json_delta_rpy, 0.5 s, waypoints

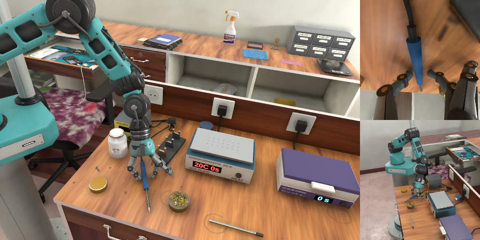R 431 333 16, 39 -18 -90, 50 86 4, 26, tips 0 -21 121, 19 82 112, 0 20 123, -19 80 114. Camera 871 20 611, -57 59 -57, 68 73 6

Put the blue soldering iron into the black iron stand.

{"arm": {"position": {"x": 0.5, "y": -0.2, "z": -4.1}, "rotation": {"roll": 0.1, "pitch": 0.0, "yaw": 0.1}, "grip": 0.05, "thumb": {"thumb_x": 0.0, "thumb_y": 4.0, "thumb_z": -0.1}, "index": {"index_x": 0.0, "index_y": 3.5, "index_z": -3.3}, "middle": {"middle_x": 0.0, "middle_y": -5.7, "middle_z": 0.0}, "ring": {"ring_x": 0.0, "ring_y": 6.0, "ring_z": -5.0}}}
